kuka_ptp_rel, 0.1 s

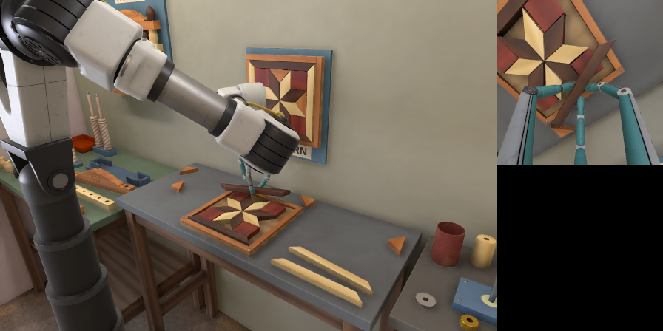R joints 43 39 -62 107 55 -95 35, 520 -177 60, 0 0 -100, 93 38 0, 23, tips 0 -21 199, 13 9 199, -14 9 199. Torso joints 495. Base. Camera -253 -787 563, 71 58 -40, 62 -78 -4

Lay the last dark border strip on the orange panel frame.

PTP_REL {A1 -0.43, A2 -0.17, A3 0.80, A4 -1.06, A5 -0.31, A6 0.18, A7 2.92}
GRIP(8.5)
